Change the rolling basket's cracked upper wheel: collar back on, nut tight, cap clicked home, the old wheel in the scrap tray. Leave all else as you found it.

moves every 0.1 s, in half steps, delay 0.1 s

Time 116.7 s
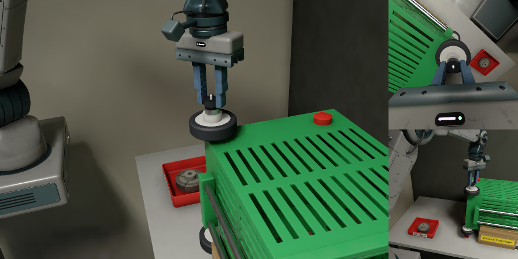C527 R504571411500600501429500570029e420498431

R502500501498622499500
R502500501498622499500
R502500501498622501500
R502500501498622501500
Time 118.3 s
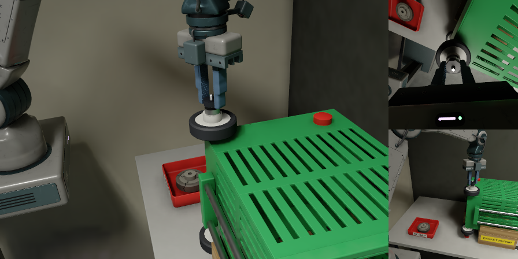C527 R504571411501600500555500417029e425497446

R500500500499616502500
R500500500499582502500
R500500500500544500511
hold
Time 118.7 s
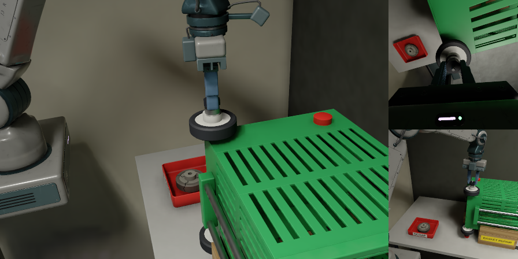C527 R505571411500600500500500400040e426497448

hold
R500500500499492502500
R500500500499480502500
R500500500500444500500
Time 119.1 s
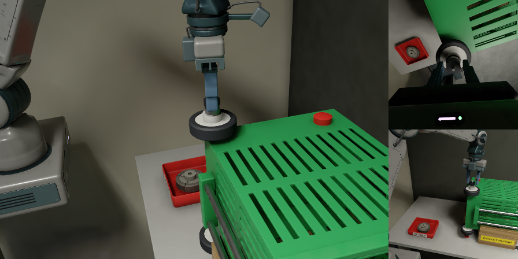C527 R505571411500600500504500400040e426498448

R498500499500406500500
R500500500502384501500
R500500500502380501500e491498474
R500500500502378501500
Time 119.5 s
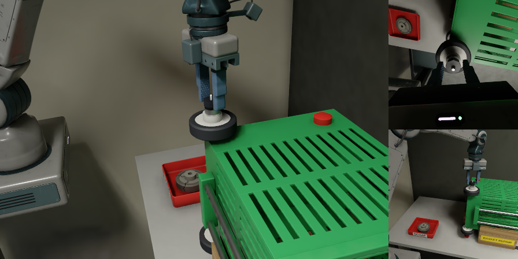C527 R505571411499600500568500427040e425497445

R498498499501378498500
R500500500500378500500
R502500501500378500500
R501500498502378501500
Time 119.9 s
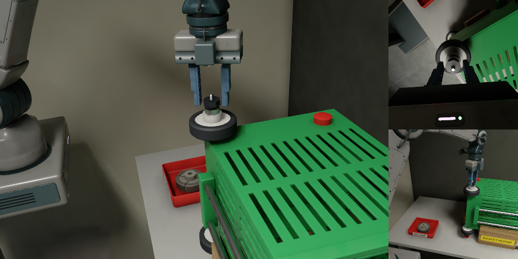C527 R505571411500600499600500502040e423497441

R500500500502378501500
R500500500500380500500
R499500502500380500500
R500500500500378500500
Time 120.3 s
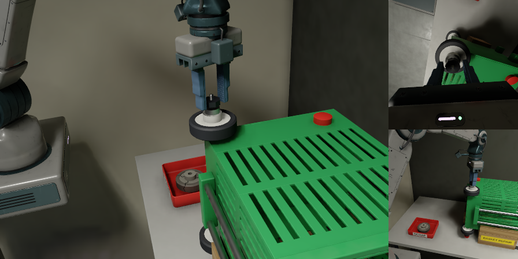C527 R505571411500600500566500575040e422497438

R500500500502378501500
R500500500502378501500
R500500500500378500500e493502475
R498500499500378500500
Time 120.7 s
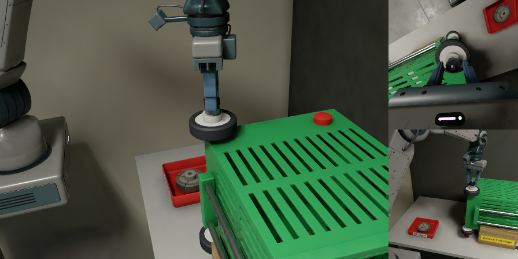C527 R505571411500600500488500599040e421497435

R500500500500380500500
R500500500502380501500
R500500500500378500500
R501500498500378500500
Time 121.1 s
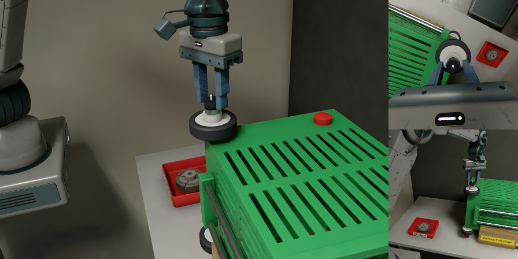C527 R504571411500600500418500558040e420498430

R500500500500378500500
R499500502502378501500
R500500500502378501500
R500500500502380501500
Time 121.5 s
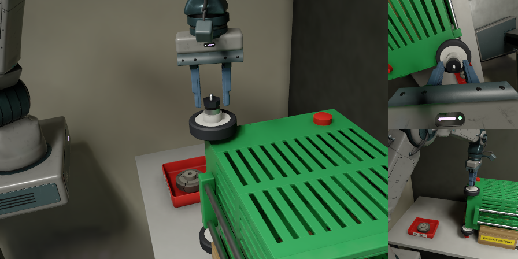C527 R504571411500600500402500478040e419498426

R500500500500386500500e494508473
R500500500500424500500
hold
hold
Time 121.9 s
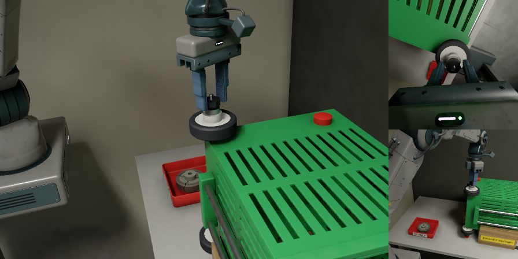C527 R505571411500600500428500431040e418500423

R499500502500500500460
hold
hold
hold
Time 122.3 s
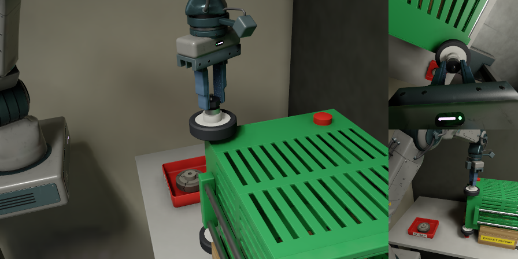C527 R504571411500600500428500431029e418500423

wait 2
R500500500500548500500
R500500500500594500500
R500500500498620499500
R500500500498620499500
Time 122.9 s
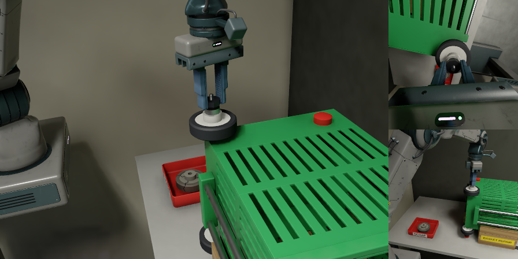C527 R504571411500600500407500464029e419499426

R502500501498622499500
R502500501498622499500
R502500501498622499500
R502500501498622499500
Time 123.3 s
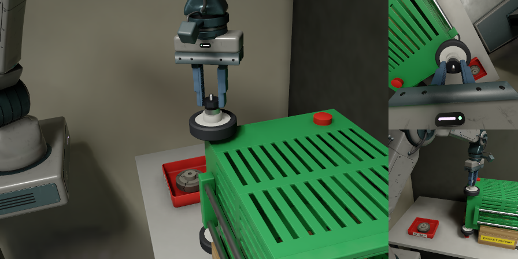C527 R504571411500600500411500545029e420498430

R502500501498622499500
R502500501498620499500
R502500501498620499500
R502500499498622501500
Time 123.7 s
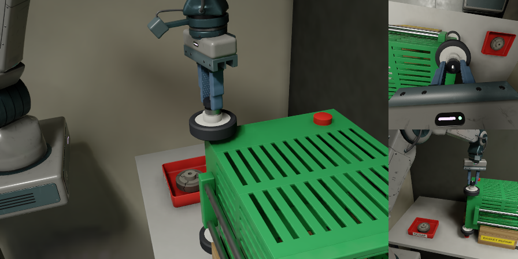C527 R504571411500600501473499596029e421497435

R502500499498622501500e504498514
R502500499498622501500
R502500499496622501500
R503500499496622501500
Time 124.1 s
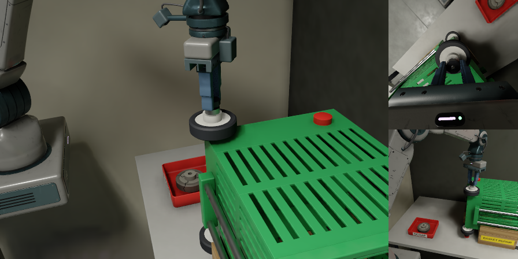C527 R504571411500600501554499584029e422497438

R503500499497622501500
R503500499497622501500
R501500498497622501500
R501500498499622502500
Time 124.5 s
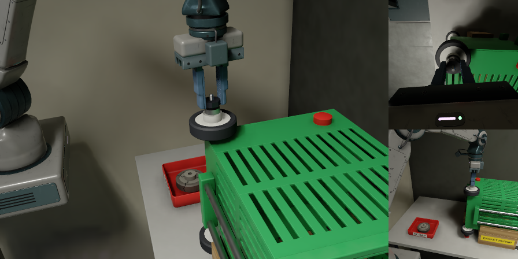C527 R504571411500600500599500516029e423497442

R500500500499622502500
R500500500499620502500
R500500500499620502500e507504511
R500500500499622502500
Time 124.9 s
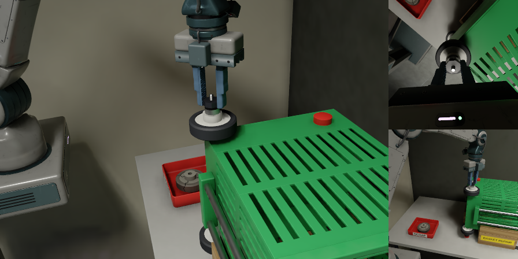C527 R504571411500600500579500438029e425497445

R500500500499622502500
R500500500500616500500
R500500500500582500500
R500500500500544500511
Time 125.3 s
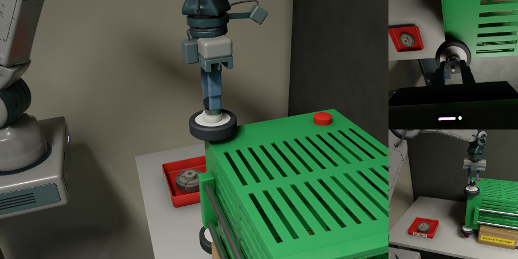C527 R504571411500600500510500400029e426498448

hold
hold
R500500500500494500500
R500500500500480500500
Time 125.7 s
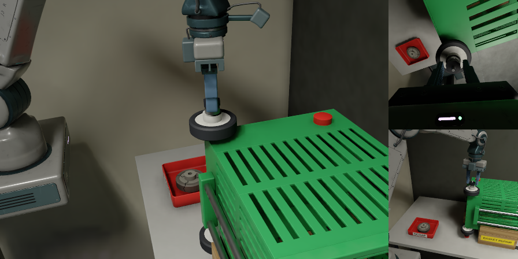C527 R504571411500600500499500400040e426498448

R500498500500444500500
R500498500500406500500
R500500500500384500500
R501500498500378500500
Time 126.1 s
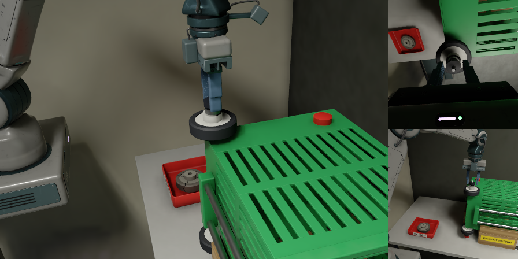C527 R504571411500600500542500409040e425497446

R500500500500378500500
R500500500500378500500
R500500500502378501500
R500500500502380501500
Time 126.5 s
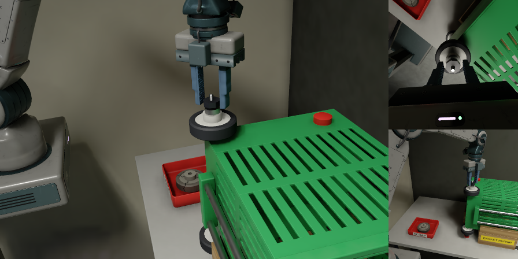C527 R505571411500600500596500471040e424497443

R500500500502380501500e491500476
R500500500500378500500
R499500498500378500500
R500500500500378500500
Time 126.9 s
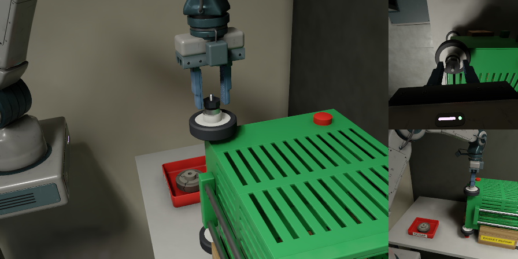C527 R505571411500600500586500551040e422497439

R500500500502378501500
R500500500502378501500
R500500500500380500500
R499500502500380500500
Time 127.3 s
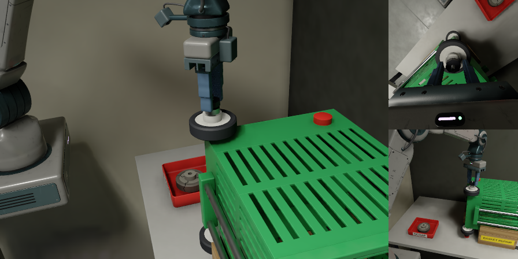C527 R505571411500600500519500598040e421497435

R499500502500378500500
R500502500502378501500
R501500498502378501500
R500500500500378500500e494504473
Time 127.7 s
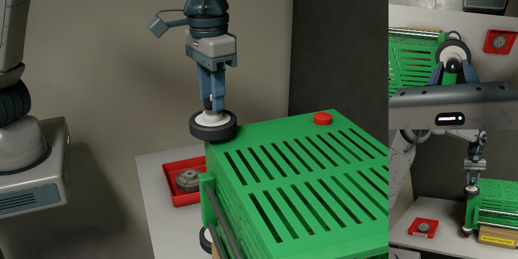C527 R505571411500600500440500580040e420498432

R500500500500378500500
R500500500500378500500
R500500500502380501500
R500500500502380501500
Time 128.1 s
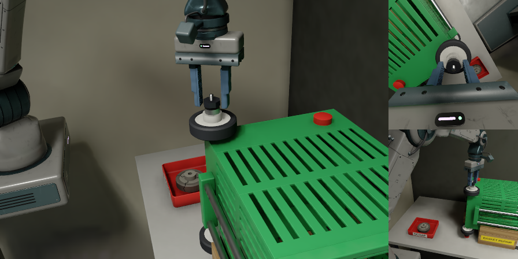C527 R505571411500600500400500509040e419498427

R498500499502378501500
R500498500500386500500
R500500500500424500500
hold
